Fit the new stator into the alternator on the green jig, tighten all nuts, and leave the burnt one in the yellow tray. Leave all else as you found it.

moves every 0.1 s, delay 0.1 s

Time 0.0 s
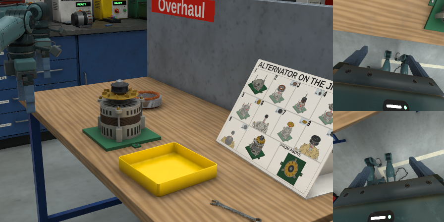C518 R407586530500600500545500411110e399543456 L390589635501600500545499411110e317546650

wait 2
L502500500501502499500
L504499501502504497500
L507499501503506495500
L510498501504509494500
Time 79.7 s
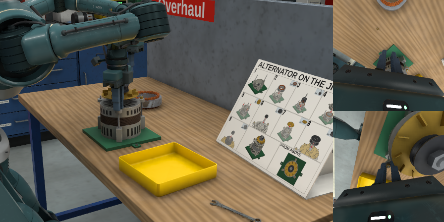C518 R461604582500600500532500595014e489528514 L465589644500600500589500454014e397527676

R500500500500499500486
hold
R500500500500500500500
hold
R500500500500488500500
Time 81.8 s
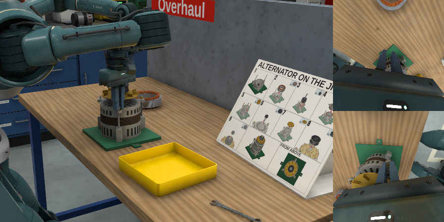C518 R461604582500600500450500414009e490533513 L465589644500600500589500454014e397527676

R500501500500445500500e500501500
R500501500500445500500
R500501500500445500500
R500501500500445500500
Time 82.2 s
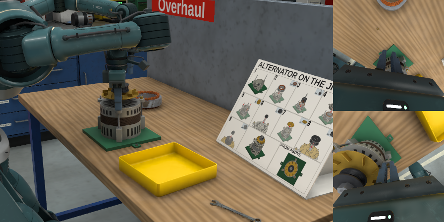C518 R461604582500600500527500404009e490534513 L465589644500600500589500454014e397527676

R500501500499445500500e500501502
R500501500499445500500
R500501500500445500500
R500501500500445500500
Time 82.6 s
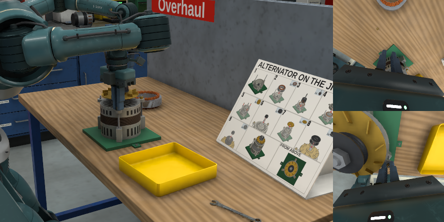C518 R461604582500600500588500453009e490535513 L465589644500600500589500454014e397527676

R500501500500445500500e500501500
R500501500500457500500
R500501500500478500500
hold
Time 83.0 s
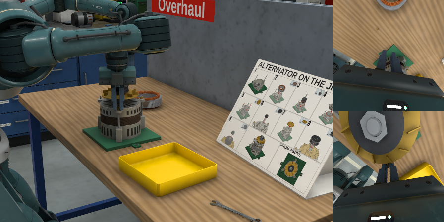C518 R461604582500600500598500519009e490535513 L465589644500600500589500454014e397527676

hold
R500501500500500500510
R500501500500500500505
hold
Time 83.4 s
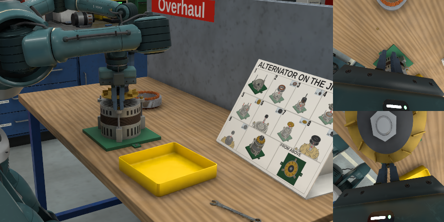C518 R461604582500600500598500521013e490535513 L465589644500600500589500454014e397527676

hold
R500500500500504500500
R500500500500523500500
R500500500500543500500
